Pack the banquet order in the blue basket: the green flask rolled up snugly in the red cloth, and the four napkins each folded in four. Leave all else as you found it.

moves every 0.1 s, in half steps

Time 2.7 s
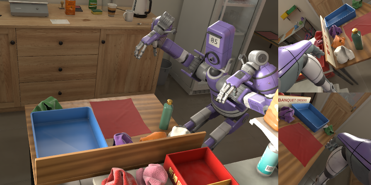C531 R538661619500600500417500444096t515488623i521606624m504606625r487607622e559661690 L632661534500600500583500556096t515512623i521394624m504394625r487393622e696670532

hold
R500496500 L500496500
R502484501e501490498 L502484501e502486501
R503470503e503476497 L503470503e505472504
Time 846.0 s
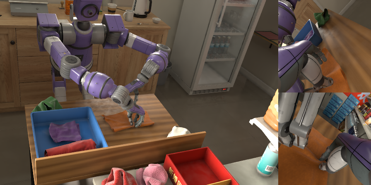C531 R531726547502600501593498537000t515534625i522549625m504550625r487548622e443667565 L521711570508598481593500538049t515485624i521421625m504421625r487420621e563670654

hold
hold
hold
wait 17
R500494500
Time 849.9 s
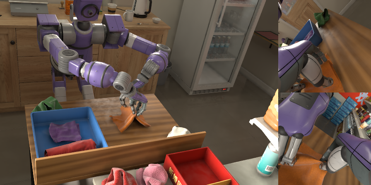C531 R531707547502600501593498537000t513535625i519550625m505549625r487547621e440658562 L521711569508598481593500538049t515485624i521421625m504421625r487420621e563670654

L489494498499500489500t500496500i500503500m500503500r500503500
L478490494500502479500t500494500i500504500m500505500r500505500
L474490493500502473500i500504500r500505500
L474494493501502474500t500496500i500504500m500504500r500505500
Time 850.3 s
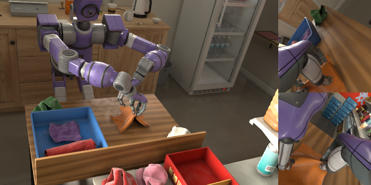C531 R531707547502600501593498537000t513535625i519550625m505549625r487547621e440658562 L518709569519596481592489537041t515481624i521425625m504425625r487425621e563669650

L474498493501502474500t500499499i500500501m499500500r500505500
L474500491500502473500t500493499i500503500m500501500r500502500
L474506491500502473500t500499500i500500501
L477508490500502476500t500494499i500504499m500502499r500499500
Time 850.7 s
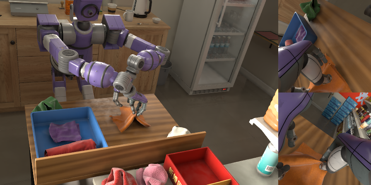C531 R531707547502600501593498537000t513535625i519550625m505549625r487547621e440658562 L514709567537591480589472536034t515476624i521427625m504427625r487428621e560668641

L482512493500502482500t500502501i500501500m500501500
L491512495501502487500
L498514496
L504516495500500497500
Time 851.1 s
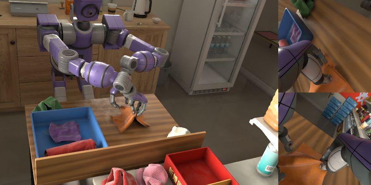C531 R531707547502600501593498537000t513535625i519550625m505549625r487547621e440658562 L512712566546587480586463535035t515478625i521428625m504428625r487428621e558669636

L507518495
L507518495
L510520495e503502508
L515524495e503500508
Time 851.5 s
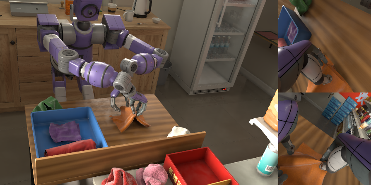C531 R531707547502600501593498537000t513535625i519550625m505549625r487547621e440658562 L513716565546586480586462535035t515478625i521428625m504428625r487428621e558670637

L518524494
L520524496
L513514498
L506508500
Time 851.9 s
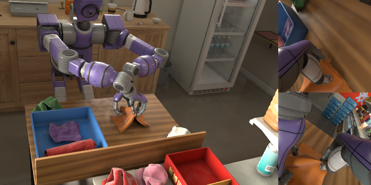C531 R531707547502600501593498537000t513535625i519550625m505549625r487547621e440658562 L517720564546586480586462535035t515478625i521428625m504428625r487428621e559671639

hold
hold
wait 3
L497498500
hold
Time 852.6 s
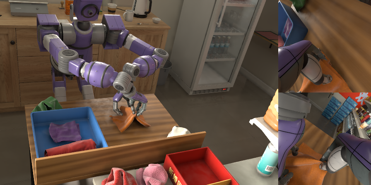C531 R531707547502600501593498537000t513535625i519550625m505549625r487547621e440658562 L517720564546586480586462535035t515478625i521428625m504428625r487428621e559671639

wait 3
Lt500494500i500505500m500504500r500505500
hold
Lt500494500i500505500m500504500r500505500
Lt500494500i500505500m500504500r500505500
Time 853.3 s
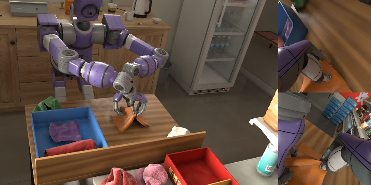C531 R531707547502600501593498537000t513535625i519550625m505549625r487547621e440658562 L517720564546586480586462535025t515472625i521433625m504432625r487433621e559671638

Li500505500m500504500r500505500
Lt500495500i500505500m500504500r500505500
Lt500495500i500505500m500504500r500505500
Lt500495500i500505500m500504500r500505500
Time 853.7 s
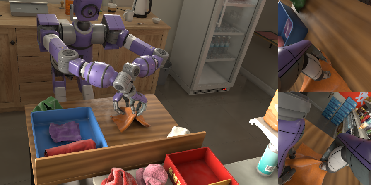C531 R531707547502600501593498537000t513535625i519550625m505549625r487547621e440658562 L516720564546586480586462535013t515466625i521439626m504437625r487439622e559671638

Lt500494500i500506500m500504501r500505500
Lt500494499i500506499m500505500r500505500
Lt500494500i500506500m500505500r500505500
Lt500494500i500505500m500506500r500505500
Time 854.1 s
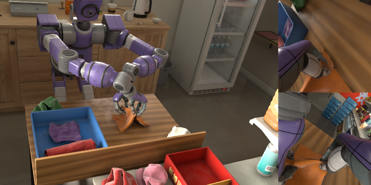C531 R531707547502600501593498537000t513535625i519550625m505549625r487547621e440658562 L517720564546586480586462535002t515461625i521445626m504443625r487445622e559671638

Lt500493500i500506500m500505500r500505500
Lt500492499i500508498m500506500r500505500
Lt500497498m500507499r500505500
Li499505499m500508499
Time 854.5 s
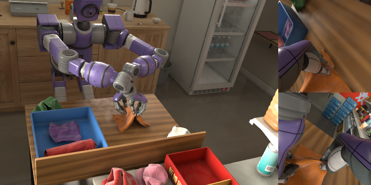C531 R531707547502600501593498537000t513535625i519550625m505549625r487547621e440658562 L517720564546586480586462535000t515462627i522448626m504447627r487452622e559671638

Lt501487497i499506498m500504498
Lt501478494i499509497m500503497
Lt502472491i498512495m500505496
Lt502472490i498514494m501507496
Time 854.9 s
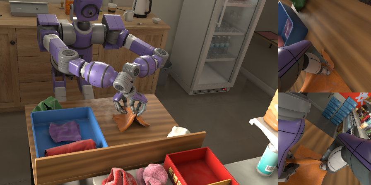C531 R531707547502600501593498537000t513535625i519550625m505549625r487547621e440658562 L517720564546586480586462535000t515461626i522448626m503447626r487453622e559671638

hold
Li498515494
hold
hold
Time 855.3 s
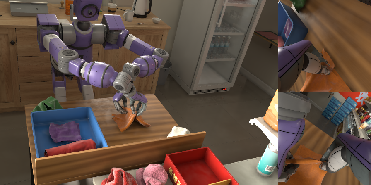C531 R531707547502600501593498537000t513535625i519550625m505549625r487547621e440658562 L517720564546586480586462535000t514460626i521447627m504447626r487453622e559671638

hold
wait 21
R498494496499500502500 L503486503502498510500
R498490493 L506472505503498518500
R497486492499500502500 L508464507504496522500
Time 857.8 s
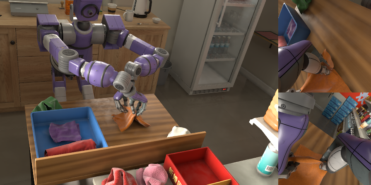C531 R530706547501600500593499537000t513535625i519550625m505549625r487547621e441657562 L517717564541589481588467535000t514460626i521446627m504447626r487453622e560670640

R497484492 L508466507504496522500
R495482490e500482500 L506466502504496520500
R494482492 L504464501504498520500
R494482492499500502500 L503466500504498517500
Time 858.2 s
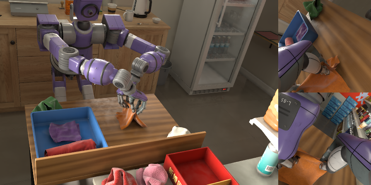C531 R529703545501600500593499537000t513535625i519550625m505549625r487547621e441654562 L517710565528595485591479536000t514460626i521446627m504447626r487453622e561668643

R492480491 L500466500504498514500
R492478491 L500468497505498512500
R491476489 L498466496504500514500
R492476491 L497466497504500514500
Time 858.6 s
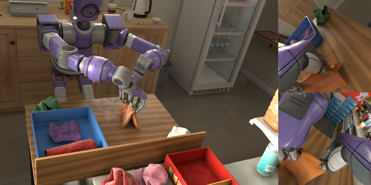C531 R528699543500600500593500537000t513535625i519550625m505549625r487547621e440652562 L517704565519597488592486537000t514460626i521446627m504447626r487453622e561667642

R494474489 L497464497502498513500
R491472489 L495466496504498511500
R489472488 L495468496504500511500
R489470488 L495468493504500514500
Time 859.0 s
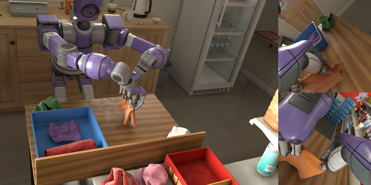C531 R526693541500600500593500537000t514535625i519550625m505549625r487547621e439649562 L516696564509599490593495537000t514460626i521446627m504447626r487452622e561665641

R491470489 L495468493504498514500
R492480493 L495480496
hold
hold
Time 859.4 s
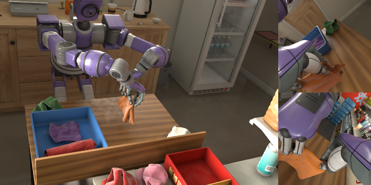C531 R524689540500600500593500537000t514535625i519550625m505549625r487547621e438647561 L515692563503600492593500538000t514460626i521446627m504447626r487452623e560665639

R500500497
hold
hold
hold
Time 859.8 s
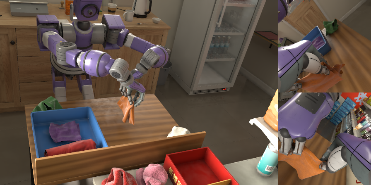C531 R524689540500600500593500537000t514535625i519550625m505549625r487547621e438647561 L515692563503600492593500538000t514460626i521446627m504447626r487452623e560665639

hold
hold
hold
hold
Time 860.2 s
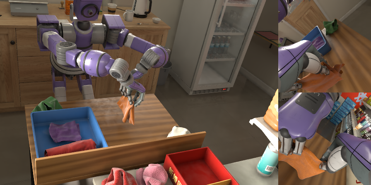C531 R524689540500600500593500537000t514535625i519550625m505549625r487547621e438647561 L515692563503600492593500538000t514460626i521446627m504447626r487452623e560665639

hold
hold
hold
R483500477 L483500480
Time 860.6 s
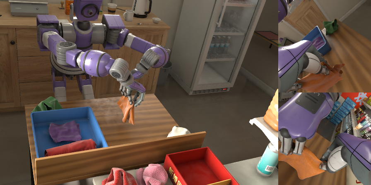C531 R524689540500600500593500537000t514535625i519550625m505549625r487547621e438647561 L515692563503600492593500538000t514460626i521446627m504447626r487452623e560665639

R467500456 L467500458
R456500444 L458500448e478496446
R458500448498500499500 L458500450498500499500e476492448
R457500452 L457500455
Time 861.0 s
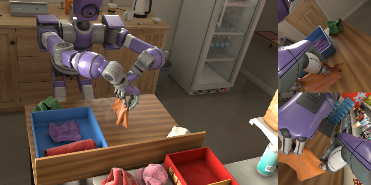C531 R517689531501600500593500537000t514535625i519550625m505549625r487547621e436648560 L508692554503600492593500538000t514460626i521446627m504447626r487452623e556664629

R453500454 L453500457
R452502458 L452502461
R451502462497500500500e468494482 L452502467498500499500
R450502470 L448502471
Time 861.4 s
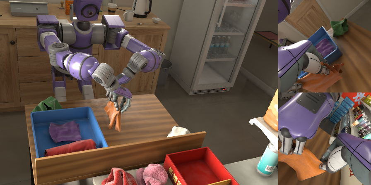C531 R508689523501600499593500537000t514535625i519550625m505549625r487547621e430648557 L498692546504600491593500537000t514460626i521446627m504447626r487452623e550664620

R447500473 L447502475
R446502474498500499500 L446502477
R444504476 L445506478e474496469
R446506477497500500500 L445508478e472496471
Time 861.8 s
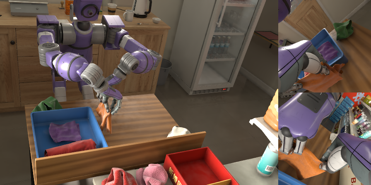C531 R497689518502600498593499537000t514535625i519550625m505549625r487547621e419648553 L487692541504600491593500537000t514460626i521446627m504447627r487452623e544663612

R443508477 L446508480e473498474
R446510477 L446508480
R447512478498500499500 L448510481
R450510478 L450512481
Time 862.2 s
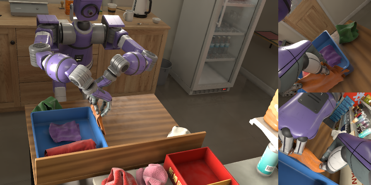C531 R487690514501600497593500537000t514535625i519550625m505549625r487547621e410649551 L478693537504600491593500537000t514460626i521446627m504447627r487452623e538663606

R450510478 L452512482
R452512479497500500500 L453512483
R453514481 L453512483
R456514480e473502498 L456514483
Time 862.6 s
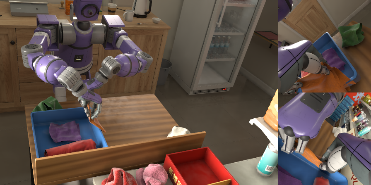C531 R476692509502600495593500537000t514535625i519550625m505549625r487547621e402651550 L467695532504600491593500537000t514460626i521446627m504447627r487451623e531664601

R458514482498500499500e469502499 L458516485
R460514482 L462516486
R463516484498500499500 L464516487498500499500
R463516484497500497500 L464516487500500497500
